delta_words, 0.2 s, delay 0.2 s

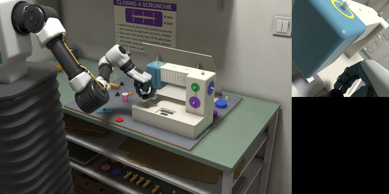R -17 630 1382, 7 100 0, 97 -7 -24, 28, tips 15 24 124, 23 67 125, 7 67 125, -10 43 56, -22 42 50. Base. Camera 1570, -1 42 91, 100 2 0

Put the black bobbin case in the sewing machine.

R right 4 down 12 away 2 tipleft 4 close 15t501509499i499495499m499496499r500500500l501499501 B500500500
